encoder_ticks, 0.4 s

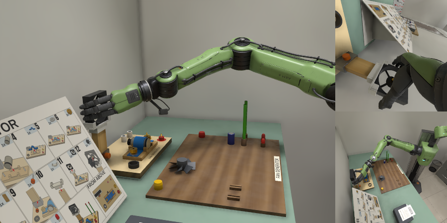R joints -20 109 81 -12 36, 588 -663 188, 50 -82 -29, 86 51 3, 96, tips 15 -17 120, 21 111 121, 4 111 122, -13 112 118. Torso joints 542. Base. Camera 996 167 428, -61 -75 -27, -77 64 -3
1815,3290,2967,1908,2462,96,15,-17,120,21,111,121,4,111,122,-13,112,118,542,0,0,2048

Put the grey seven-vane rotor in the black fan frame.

1816,3289,2969,1907,2461,96,15,-17,120,20,111,121,4,111,122,-13,112,118,562,0,0,2048
